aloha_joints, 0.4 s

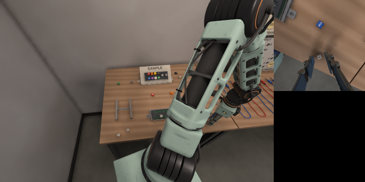R joints 44 37 -37 120 38 36 -137, 139 -402 34, 0 0 -100, 49 -87 0, 36. Torso joints 313. Base. Camera -8 109 665, 61 -22 -77, -34 -94 0
[0.763, 0.639, -0.652, 2.086, 0.662, 0.631, -2.389, 0.26, 0.313, 0.000, 0.000, 0.000]

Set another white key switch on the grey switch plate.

[0.780, 0.658, -0.628, 2.086, 0.681, 0.609, -2.403, 0.06, 0.313, 0.000, 0.000, 0.000]
